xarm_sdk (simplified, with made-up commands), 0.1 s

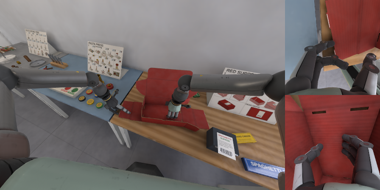R 532 -138 26, 15 0 -99, -99 -2 -15, 51, tips 0 -35 145, 23 33 147, 0 33 147, -23 33 147. L 489 242 18, 2 -30 -95, -27 -92 28, 59, tips 0 99 130, 23 -4 143, 0 22 97, -23 1 140. Base. Camera 130 13 628, 66 9 -74, 14 -99 0
right.set_servo_cartesian([531.7, -138.4, 25.6, -171.1, -0.2, -89.1])
right.set_gripper_position(343)
right.move_thumb(0.0, -35.2, 145.0)
right.move_index(23.0, 33.3, 146.7)
right.move_middle(0.0, 33.4, 146.7)
right.move_ring(-23.0, 33.3, 146.6)
left.set_servo_cartesian([489.1, 241.8, 17.7, 163.6, -5.5, -14.6])
left.set_gripper_position(401)
left.move_thumb(0.0, 98.8, 130.2)
left.move_index(23.0, -3.7, 143.3)
left.move_middle(0.0, 21.6, 97.5)
left.move_ring(-23.0, 0.6, 140.4)
base.move(0.0, 0.0, 0.0)

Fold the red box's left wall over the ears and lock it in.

right.set_servo_cartesian([528.7, -138.8, 10.5, -170.1, -0.2, -89.2])
right.set_gripper_position(400)
right.move_thumb(0.0, -34.4, 144.6)
right.move_index(23.0, 42.5, 148.5)
right.move_middle(0.0, 41.5, 148.5)
right.move_ring(-23.0, 43.8, 148.5)
left.set_servo_cartesian([488.9, 237.3, 25.1, 162.0, -14.7, -12.8])
left.move_thumb(0.0, 99.4, 130.6)
left.move_index(23.0, 8.3, 135.9)
left.move_middle(0.0, 21.5, 97.4)
left.move_ring(-23.0, 1.3, 139.8)
